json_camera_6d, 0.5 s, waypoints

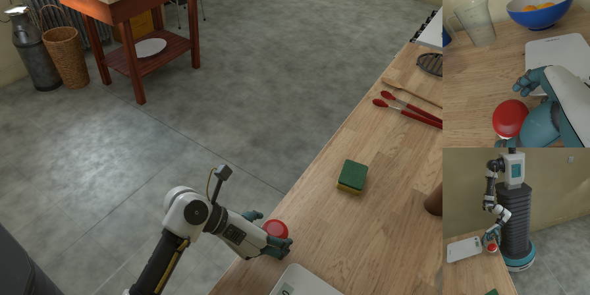R 115 186 739, 61 12 78, 60 57 -56, 75, tips 15 1 125, 23 91 125, 6 91 125, -10 40 66, -21 39 59. Camera 728, 0 -70 -72
{"arm": {"position": [0.115, 0.186, 0.739], "rotation": [0.514, -0.811, -0.278, 0.598, 0.571, -0.562], "gripper": 0.075, "thumb": [0.015, 0.001, 0.125], "index": [0.023, 0.091, 0.125], "middle": [0.006, 0.091, 0.125], "ring": [-0.010, 0.040, 0.066], "little": [-0.021, 0.039, 0.059]}}

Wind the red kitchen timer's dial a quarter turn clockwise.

{"arm": {"position": [0.120, 0.194, 0.751], "rotation": [0.513, -0.811, -0.280, 0.599, 0.572, -0.561], "gripper": 0.059, "thumb": [0.015, 0.009, 0.125], "index": [0.023, 0.081, 0.125], "middle": [0.006, 0.082, 0.125], "ring": [-0.010, 0.041, 0.067], "little": [-0.021, 0.039, 0.059]}}
